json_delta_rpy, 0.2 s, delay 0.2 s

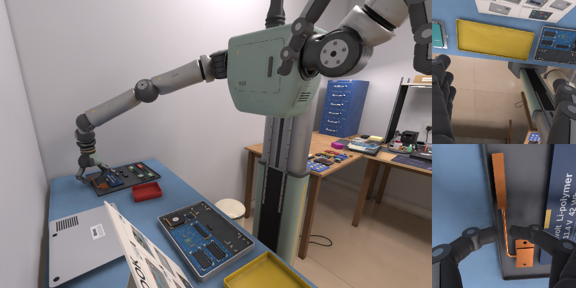R 578 -569 21, -2 -1 -100, -100 -5 2, 12, tips 0 -16 129, 23 103 129, 0 14 131, -23 102 129. L 412 362 514, 0 0 -100, 0 -100 0, 126, tips 0 76 145, 23 -74 147, 0 -74 147, -23 -74 147. Base. Camera 690 464 482, -62 -73 -28, -77 64 3

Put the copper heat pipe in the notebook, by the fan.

{"right": {"position": {"x": 0.2, "y": 0.3, "z": -1.3}}}
